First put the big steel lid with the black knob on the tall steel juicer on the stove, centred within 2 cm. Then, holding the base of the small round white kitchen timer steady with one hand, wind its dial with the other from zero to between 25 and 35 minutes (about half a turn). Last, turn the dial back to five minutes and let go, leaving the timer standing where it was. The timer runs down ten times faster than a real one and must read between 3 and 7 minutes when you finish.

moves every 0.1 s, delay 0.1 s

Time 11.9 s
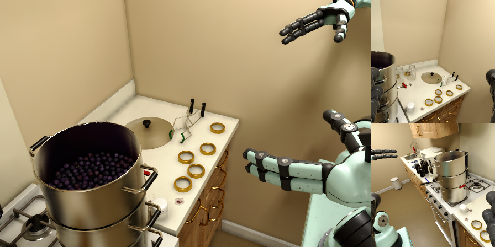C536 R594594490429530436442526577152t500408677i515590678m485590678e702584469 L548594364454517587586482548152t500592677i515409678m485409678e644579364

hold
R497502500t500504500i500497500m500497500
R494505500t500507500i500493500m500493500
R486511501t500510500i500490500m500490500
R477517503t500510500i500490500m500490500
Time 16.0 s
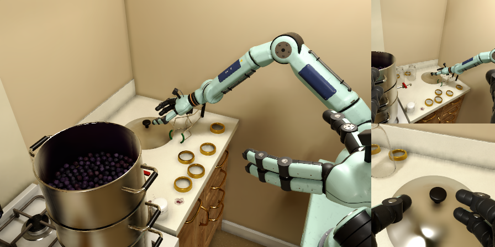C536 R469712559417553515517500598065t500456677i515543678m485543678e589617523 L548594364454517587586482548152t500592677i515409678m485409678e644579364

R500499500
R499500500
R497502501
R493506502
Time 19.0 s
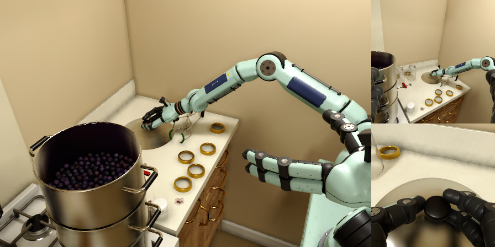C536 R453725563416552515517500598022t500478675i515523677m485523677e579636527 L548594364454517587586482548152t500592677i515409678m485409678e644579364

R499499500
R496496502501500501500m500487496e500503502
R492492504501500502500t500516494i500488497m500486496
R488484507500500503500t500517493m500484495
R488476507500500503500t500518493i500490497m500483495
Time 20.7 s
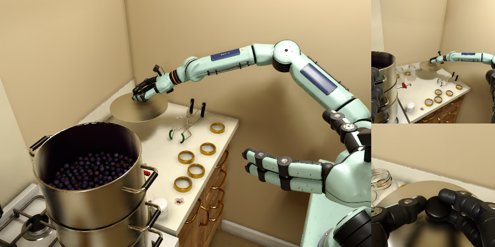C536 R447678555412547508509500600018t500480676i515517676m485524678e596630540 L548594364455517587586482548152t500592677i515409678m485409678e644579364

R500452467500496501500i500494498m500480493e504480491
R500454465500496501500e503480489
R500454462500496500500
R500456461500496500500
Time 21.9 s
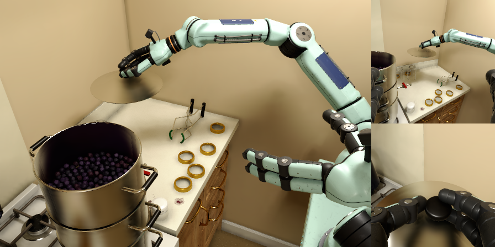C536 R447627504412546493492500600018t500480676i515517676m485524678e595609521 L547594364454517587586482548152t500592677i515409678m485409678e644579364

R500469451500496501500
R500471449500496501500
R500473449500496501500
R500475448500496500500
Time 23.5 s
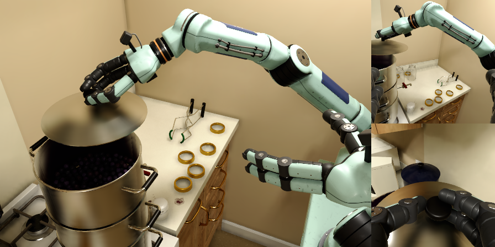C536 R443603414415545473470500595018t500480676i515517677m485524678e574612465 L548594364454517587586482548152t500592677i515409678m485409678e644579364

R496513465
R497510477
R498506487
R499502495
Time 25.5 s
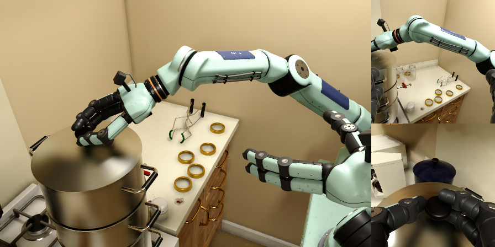C536 R441615399414544472469500595018t500480676i515517677m485524678e573613462 L548594364454517587586482548152t500592677i515409678m485409678e644579364

Rt500505499i500499500m500494499 L499511498503503499500t500495500i500505500m500505500
R504502501t500499500i500501500m500501500 L497522496505505498500t500492500i500508500m500508500
R509500503 L494533494507507496500t500490500i500510500m500510500
R519496506i500501500 L491543496509509494500t500489500i500511500m500511500
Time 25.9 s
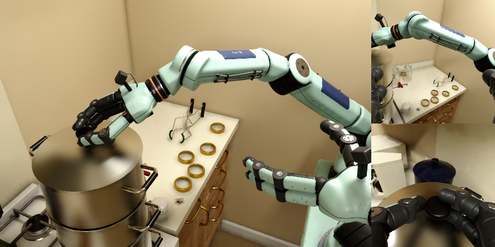C536 R443615400414544472469500595021t500478676i515518677m485526678e574611464 L547602363461512591588476541143t500584677i515418678m485418678e641579356

R528492510t500499500i500502500m500500499 L487549498509510491500t500491500i500511500m500511500e461495460
R534491516t500497500i500504500m500502500 L485549501507510490500t500493500i500511500m500511500e454494466
R536493521t500492500i500511501m500506500 L485545503504508489500t500495500i500511500m500511500
R537499523501500501500t500487500i500516501m500511500 L485543504503507489500t500495500i500511500m500511500
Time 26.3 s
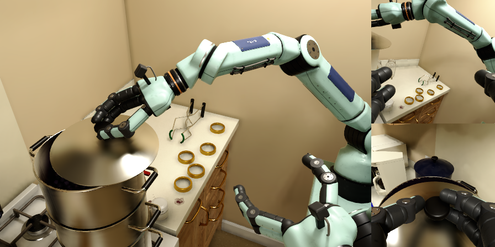C536 R456613406414544473469500595029t500474676i515522677m485529678e585599477 L541622363475506597588460525119t500573677i515432678m485432678e623577341

R537505523501499502500t500483499i500515501m500514499 L485542504503506488500t500493500i500511500m500511500
R535514523501499502500t500487500i500513501m500513500 L485543504502506487500t500492500i500511500m500511500
R534522524501499501500t500490500i500512500m500510500 L483546504502505485500t500492500i500504500m500504500
R534527526502499502500t500491500i500512500m500509500 L482548505501504483500t500491500i500504500m500504500
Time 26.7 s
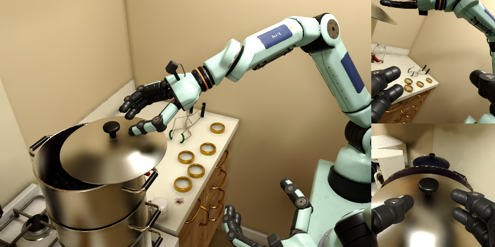C536 R471618415413540472469498595061t500458676i515539678m485544678e602589489 L535640365485505599581443515099t500565677i515444678m485444678e601578333

R530528523502499502500t500490500i500512500m500510500 L485544504501503484500t500491500i500504500m500504500
R524528519501499501500t500492500i500509500 L488538503500503486500t500495500i500500499m500500499
R521528517501499501500t500495500m500504500 L490534503499502487500i500505500m500505500
R517533518502500501500t500497501m500501500e510501517 L489533504499501487500t500502500i500501500m500501500
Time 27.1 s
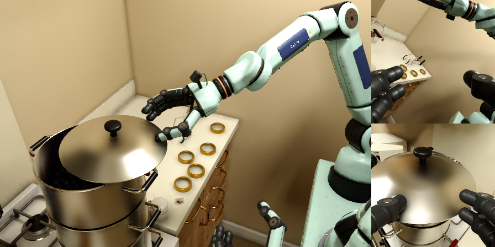C536 R482628424412537471467496594082t500447676i515550678m485553678e614583495 L529657366491506599568427511089t500558677i515446678m485446678e580583330

R516533518502500501500m500499500e504505522 L489533505499501487500t500499499i500502500m500502500
R516534517502499502500 L490533505499501487500t500496499
R517537518502499503500t500501500 L490535507498500485500t500493500i500506500m500506500
R518542518501499503500t500501500 L491538509497500483500t500499500i500499500m500499500
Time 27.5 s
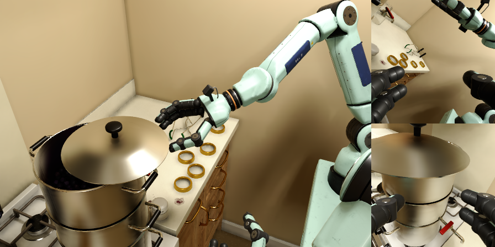C536 R490643431411535471467492594083t500446677i515551678m485552678e615586505 L525672368494509599552415510084t500555676i515448678m485448678e565590328

R518546519501499503500 L490538512496500482500t500499500i500499500m500499500
R517548520501499503500t500501500 L490537514495499481500
R516549519501499503500 L491534515493498481500
R515550518501499504500 L492530517492498482500
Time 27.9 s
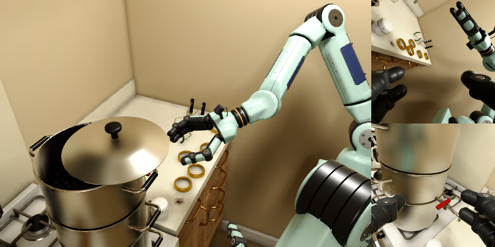C536 R497662439410532471466489593082t500447677i515551678m485552678e611595517 L521688374497516599527405516083t500554676i515448678m485448678e552596331

R512552517501499504500e474540533 L492527518491497483500
R510553516501499503500 L492525519491496483500
R508553514501499503500 L493522521490496484500
R506553512501499504500 L494518521490496484500
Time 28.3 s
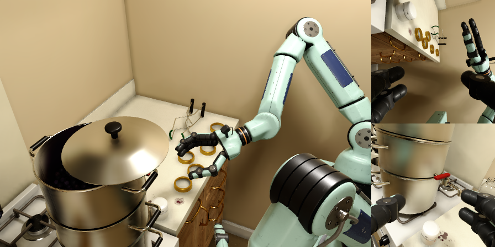C536 R502684446409528470465486593082t500447677i515551678m485552678e600612529 L518699382499528596502404528083t500554676i515448678m485448678e546598339

R503554512500499504500 L494516522489495484500
R501555511501499503500 L494515523488494485500
R497554508501499503500 L495512524488494486500
R493552505501499504500 L497510524488493486500
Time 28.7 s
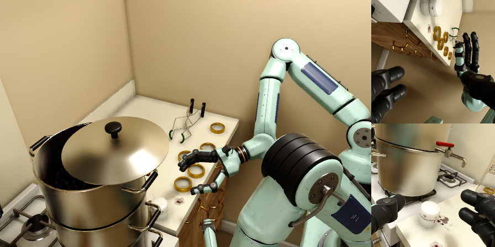C536 R502706450408524469465483592082t500447677i515551678m485552678e589636538 L515705391500543590479412542083t500554676i515448678m485448678e546594349

R489546502501499503500 L497508524488492486500
R488537500 L498507525488492487500
R490524498 L500505525488492488500
R493514498500500500500 L501504525488492488500e518486521
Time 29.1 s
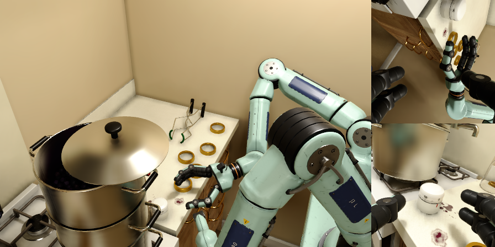C536 R497722450408521468464481591082t500447677i515551678m485552678e583653539 L515709402500558582457426552083t500554676i515448678m485448678e551589360

R496507499 L502503525488492489500
L502502525487492491500
L501500525487492492500
L501499525487493494500
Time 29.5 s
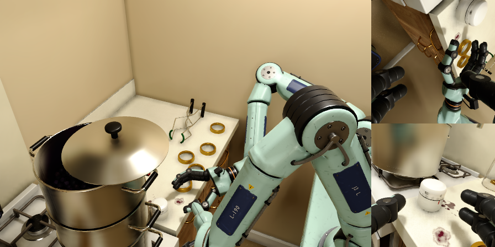C536 R496724450408521468464481592082t500447677i515551678m485552678e582655538 L515710412501571570441444558083t500554676i515448678m485448678e559584370

L500499524487494495500
L498498523487494496500
L496495523487495498500
L493493524486495500500
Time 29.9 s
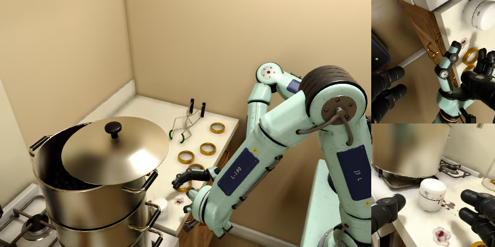C536 R496724450408521468464481592082t500447677i515551678m485552678e582655538 L514710421500583555434459562083t500554676i515448678m485448678e568581383

L489491527484496502500
L485489530483496503500
L481487531482497504500
L479486530481497504500
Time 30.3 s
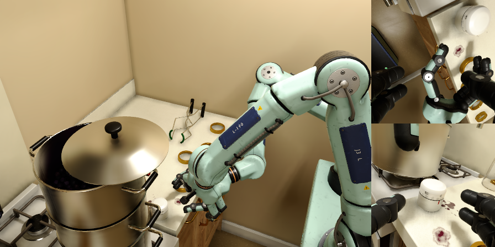C536 R496724450408521468464481592082t500447677i515551678m485552678e582655538 L508705432495594534431472567083t500554676i515448678m485448678e581584407

L478488528481496505500
L477491527482495505500
L477494524482495504500
L478496521482494503500
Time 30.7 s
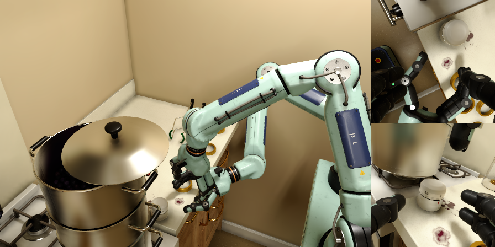C536 R496724450408521468464481592082t500447677i515551678m485552678e582655538 L499701443488599507428486568083t500554676i515448678m485448678e589597432

L478499518483492503500
L479502516483491504500
L479505513484490504500
L480507511485488504500
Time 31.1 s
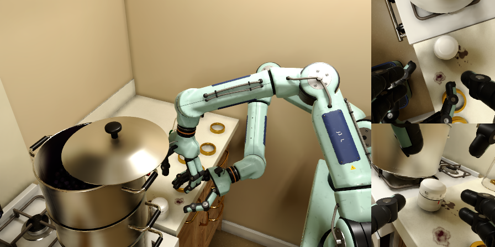C536 R496724450408521468464481592082t500447677i515551678m485552678e582655538 L490701449484597480420499560083t500554676i515448678m485448678e587616449

L481510508486487504500
L482512507487487504500
L483513506488487505500
L483513504489486506500
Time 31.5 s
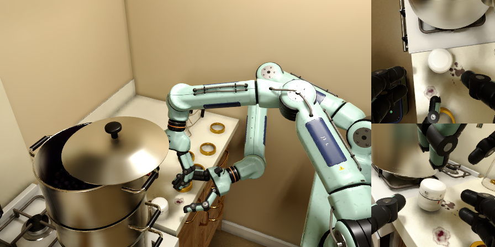C536 R496724450408521468464481592082t500447677i515551678m485552678e582655538 L482705452484590459410504543083t500554676i515448678m485448678e578634456

L485514503490486506500
L486514501491486506500
L490512500493490505500
L494508500496494503500
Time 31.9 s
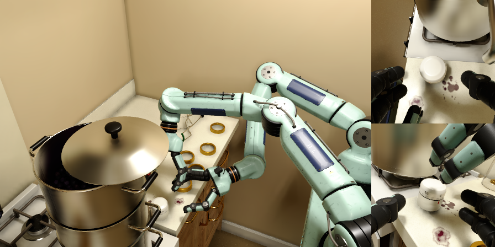C536 R496724450408521468464481592082t500447677i515551678m485552678e582655538 L476711452486582444403501525083t500554676i515448678m485448678e568648458

L498503500498497501500
hold
hold
L500500500
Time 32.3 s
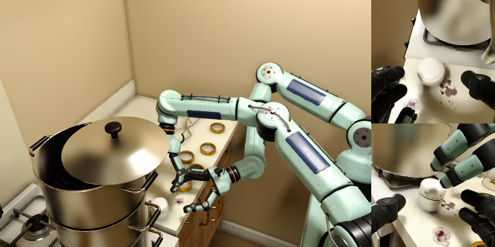C536 R496724450408521468464481592082t500447677i515551678m485552678e582655538 L476712452487581442403501522083t500554676i515448678m485448678e567650458

hold
L501498502t500496500i500504500m500504500
L503495505500501501500t500495500i500505500m500505500
L506488511499502501500t500495500i500505500m500505500
L509480517498503501500t500495500i500505500m500505500
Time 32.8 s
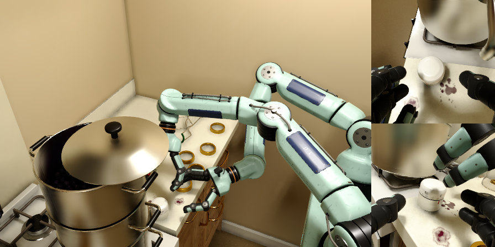C536 R496724450408521468464481592082t500447677i515551678m485552678e582655538 L477709454486580442403500524075t500550676i515452678m485452678e568650458

L512470520498505501500t500495500i500505500m500505500
L514460520497506502500t500497500i500502500m500502500
L514452516497506502500t500490499i500508499m500508499
L512449511496506502500t500499500i500501500m500501500
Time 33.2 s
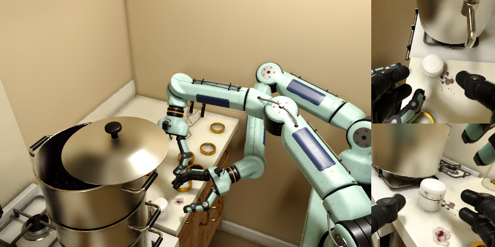C536 R496724450408521468464481592082t500447677i515551678m485552678e582655538 L482694462479578441405498531065t500544676i515456678m485456678e574643458

L509447504496506502500t500493499i500506499m500506499
L507446499496506501500t500503501i500498501m500498501
L505446494496506501500
L503446491496506502500
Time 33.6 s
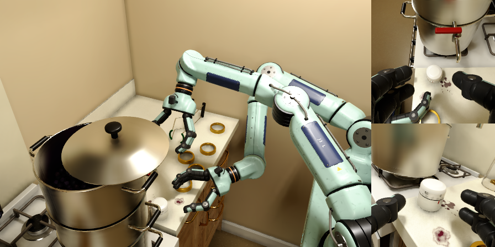C536 R496724450408521468464481592082t500447677i515551678m485552678e582655538 L485671462471574439409498540062t500542677i515458678m485458678e578633456

L501447487496506502500t500502500i500499500m500499500
L500447485496506502500
L498449482496506502500
L497450480496507502500
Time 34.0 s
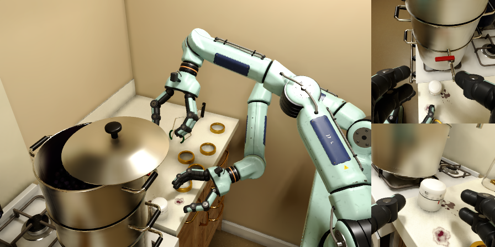C536 R496724450408521468464481592082t500447677i515551678m485552678e582655538 L485649456464570439413497549065t500544677i515457678m485457678e582623452

L496450477496507502500e508480490
L494451475496506502500e505480488
L492453473496506502500e504479487
L490455472496506502500
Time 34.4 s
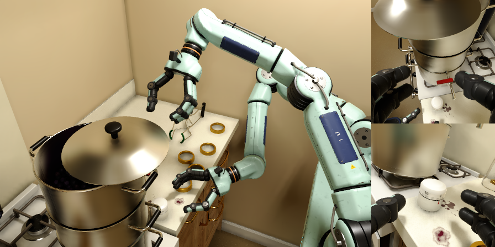C536 R496724450408521468464481592082t500447677i515551678m485552678e582655538 L482628446456566439418498557065t500544677i515457678m485457678e584614446

L489457470496506503500
L487458468496506503500
L483461465497507502500
L480466463497507502500
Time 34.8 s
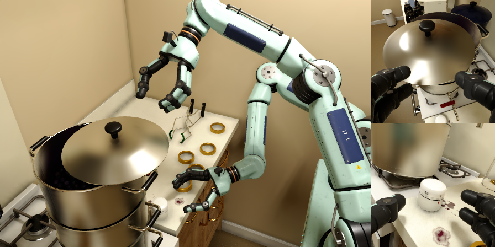C536 R496724450408521468464481592082t500447677i515551678m485552678e582655538 L476611433449562440424499564065t500544677i515457678m485457678e585605439

L479475465497506502500
L480484470497505502500
L483491478497504502500
L488496485
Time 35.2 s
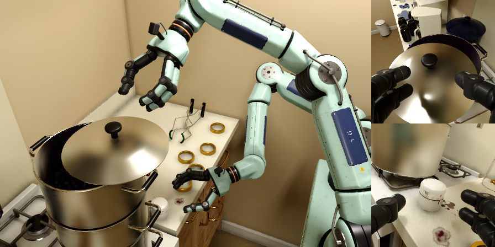C536 R496724450408521468464481592082t500447677i515551678m485552678e582655538 L468603420443559442429500570065t500544677i515457678m485457678e583599433

L494499493
L498500498
hold
L500500500
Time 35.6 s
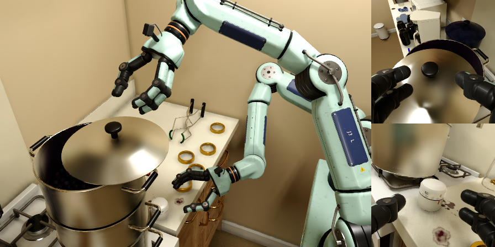C536 R496724450408521468464481592082t500447677i515551678m485552678e582655538 L466602418443558442429500570065t500544677i515457678m485457678e583599432

hold
L500501499
L498503498
L495506495
L491511491
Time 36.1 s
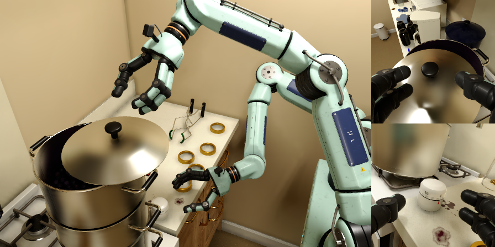C536 R496724450408521468464481592082t500447677i515551678m485552678e582655538 L466603418442558442429500570065t500544677i515457678m485457678e583599432

L487515487
L485517485500500501500
L485517485
L487515486
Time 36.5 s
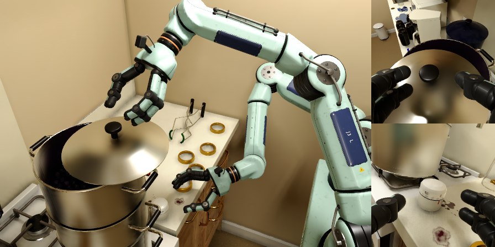C536 R496724450408521468464481592082t500447677i515551678m485552678e582655538 L460610412442557442429500570065t500544677i515457678m485457678e581599432

L489512488500501500500
L491509491
L494505494
L497503497
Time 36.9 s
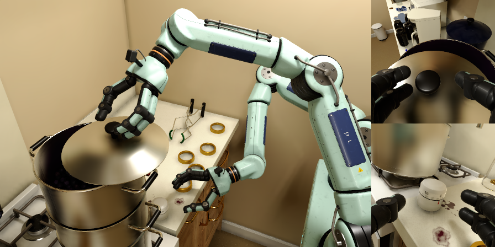C536 R496724450408521468464481592082t500447677i515551678m485552678e582655538 L456614408442557442429500571065t500544677i515457678m485457678e580599432

hold
hold
hold
Lt500496500i500504500m500504500
Lt500493500i500508500m500508500
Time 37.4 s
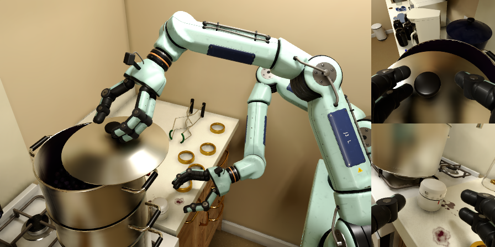C536 R496724450408521468464481592082t500447677i515551678m485552678e582655538 L455615407442557442429500571064t500544677i515457678m485457678e580599432

Lt500489500i500511500m500511500
Lt500488500i500512500m500512500
Lt500488500i500512500m500512500
Lt500489500i500512500m500512500
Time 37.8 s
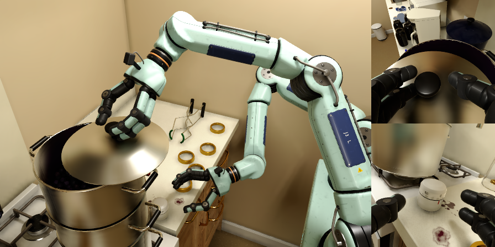C536 R496724450408521468464481592082t500447677i515551678m485552678e582655538 L455615407442557442429500571038t500531677i515470678m485470678e580599432

Lt500489500i500512500m500503500
Lt500495499i500501499m500502499
Lt500495498i500503498m500505498
Lt500490495i500507496m500511496
Lt500489495i500510496m500512496
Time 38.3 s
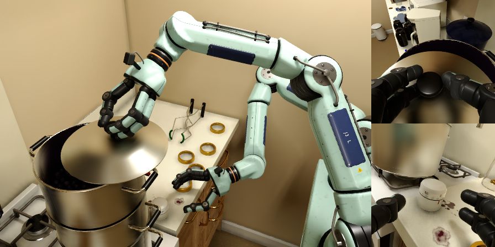C536 R496724450408521468464481592082t500447677i515551678m485552678e582655538 L455615407442557442429500571024t500523676i515477677m485476678e580599432

Lt500487495i500511497m500513496
Li500509498m500512497
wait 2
L500498500i500507498
L501494500499500501500
L500490500497500503500
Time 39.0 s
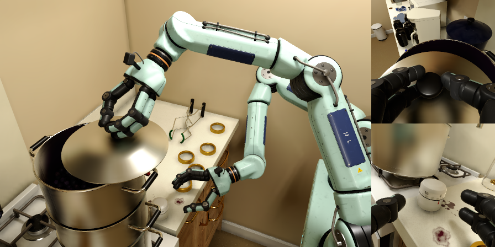C536 R496724450408521468464481592082t500447677i515551678m485552678e582655538 L455614407442557442429500571022t500522676i515480677m485476678e580600432

L495487499496500504500t500486495i500508498m500515495
L488485497496500504500t500485494m500516494
L479490493497500503500t500483493i500507498m500518494
R500500499 L474497492498500502500t500482493m500519493
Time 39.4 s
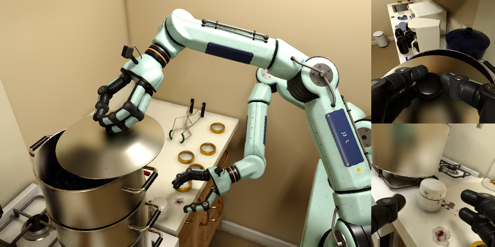C536 R496724450408521468464481592082t500447677i515551678m485552678e582655538 L450609406439551439429500571019t500521675i515484676m485476678e576601432

L472501492i500506498
L474503493499500501500t500482493m500520493
L482507495
L491511497499501501500
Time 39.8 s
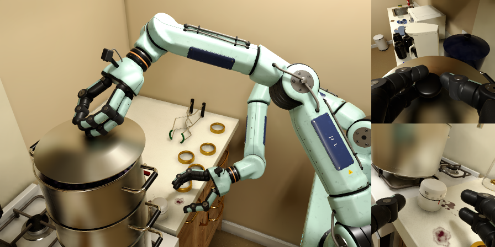C536 R496724450408521468464481592082t500447677i515551678m485552678e582655538 L440611403439549438429500570018t500521675i515484676m485476678e565605430

L497511500
L500509501
L501505500
hold
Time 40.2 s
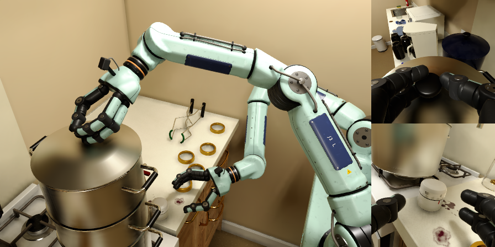C536 R496724450408521468464481592082t500447677i515551678m485552678e582655538 L439615403438548438429500571018t500521675i515484676m485476678e566606432

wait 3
L500501499t500491497i500502500m500511497
Lt500499500i500501500m500501500
Lt500501500i500499500m500499500
hold
Lt500501500i500498500m500499500
hold
L500501500t500505500i500493501m500495500
Lt500511500i500484502m500491499
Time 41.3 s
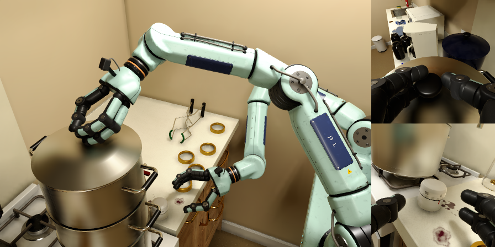C536 R496724450408521468464481592082t500447677i515551678m485552678e582655538 L439615403438548438429500571022t500523676i515484675m485473678e567606432

Lt500514500i500477502m500486499
Lt500513500i500473501m500487499
Lt500510500m500492500
Li500494500m500497500
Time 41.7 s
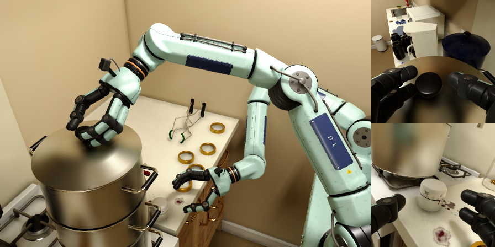C536 R496724450408521468464481592082t500447677i515551678m485552678e582655538 L439615403438548438429500571056t500538676i515460677m485460678e567606432

Li500502501m500501501
Li500505501
Lm500501500
hold
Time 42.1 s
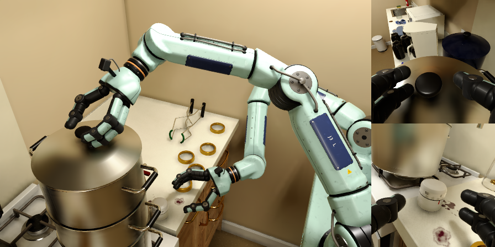C536 R496724450408521468464481592082t500447677i515551678m485552678e582655538 L439615403438548438429500571061t500542676i515459678m485459678e567606432

hold
L503497503t500504501i500496500m500496500
L507494507t500507500i500492500m500492500
L514488514t500510500i500489500m500489500
